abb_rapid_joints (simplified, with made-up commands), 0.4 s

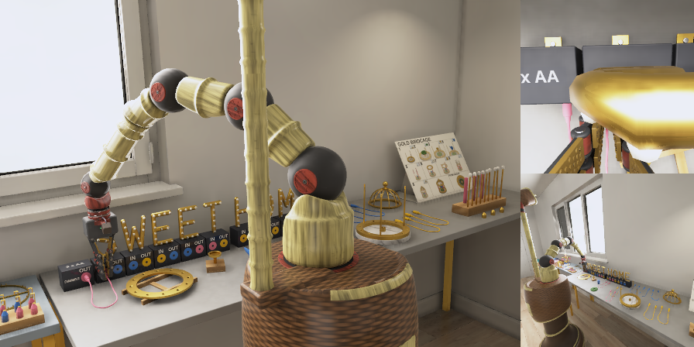R joints -27 49 22 66 -2 42 27, 671 321 47, 2 -1 -100, 1 -100 1, 10. Torso joints 244. Base. Camera -814 683 671, 83 -52 -22, -54 -84 -3
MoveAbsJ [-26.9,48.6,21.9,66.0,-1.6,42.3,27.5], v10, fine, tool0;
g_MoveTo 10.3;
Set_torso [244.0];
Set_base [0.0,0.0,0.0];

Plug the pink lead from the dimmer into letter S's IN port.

MoveAbsJ [-26.9,48.4,22.0,66.0,-1.9,41.1,27.5], v20, fine, tool0;
g_MoveTo 0.5;
Set_base [0.1,0.0,0.0];
